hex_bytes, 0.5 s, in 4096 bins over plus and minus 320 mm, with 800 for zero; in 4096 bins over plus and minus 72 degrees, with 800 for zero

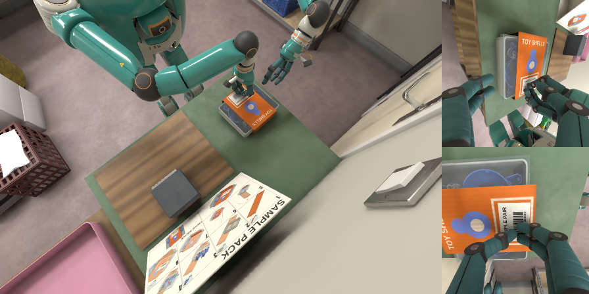R 58 695 453, 1 100 -1, -67 1 74, 0, tips 0 -6 141, 12 10 143, -12 10 143. L 165 654 477, -48 77 -43, -58 -64 -50, 70, tips 0 44 145, 12 -43 146, -12 -43 147. Base. Camera 759, -3 95 31, 100 4 0

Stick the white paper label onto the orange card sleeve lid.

7FE7EF7FE790803800C998007BC81380083581480083781480080080080080080070C800800800800800800800800800800800800
